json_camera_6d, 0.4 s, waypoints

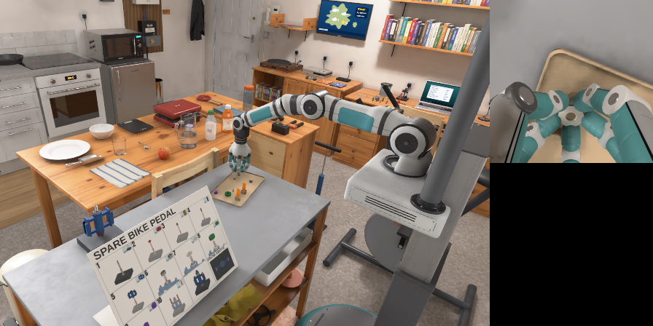R -30 30 1671, -7 88 47, 55 43 -72, 19, tips 0 -17 146, 16 -5 146, 10 14 146, -11 14 146, -17 -5 147. Base. Camera 1721, 7 -88 -47
{"arm": {"position": [-0.030, 0.030, 1.671], "rotation": [0.834, -0.210, 0.510, 0.547, 0.431, -0.717], "gripper": 0.019, "thumb": [0.000, -0.017, 0.146], "index": [0.016, -0.005, 0.146], "middle": [0.010, 0.014, 0.146], "ring": [-0.011, 0.014, 0.146], "little": [-0.017, -0.005, 0.147]}, "base": [0.000, 0.000, 0.000]}

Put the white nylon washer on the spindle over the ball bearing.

{"arm": {"position": [-0.078, -0.097, 1.583], "rotation": [0.796, -0.241, 0.555, 0.601, 0.419, -0.680], "gripper": 0.004, "thumb": [0.000, -0.013, 0.144], "index": [0.008, -0.003, 0.143], "middle": [0.005, 0.009, 0.143], "ring": [-0.006, 0.008, 0.143], "little": [-0.008, -0.003, 0.143]}, "base": [0.000, 0.000, 0.000]}
